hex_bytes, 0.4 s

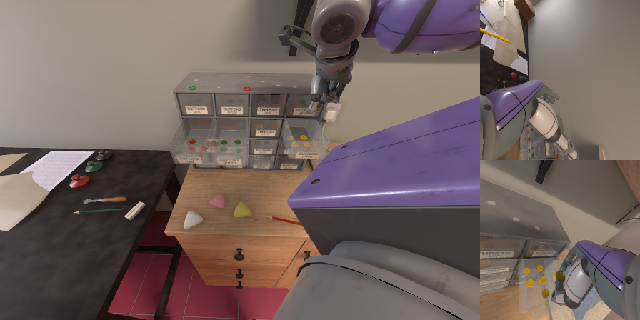R 198 186 396, 0 100 3, 68 -2 74, 10, tips 17 29 107, 18 63 108, 6 45 65, -10 42 58. L -244 -99 57, 46 -10 88, 82 -34 -46, 96, tips 15 12 123, 21 -106 124, 4 -106 125, -13 -107 122. Camera 499, 0 67 74, 100 0 0

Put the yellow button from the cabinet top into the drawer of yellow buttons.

82B844B008267DA82CFFF800800800800800800800800800800800800800800800800800800000800800800800800800800800800800800800
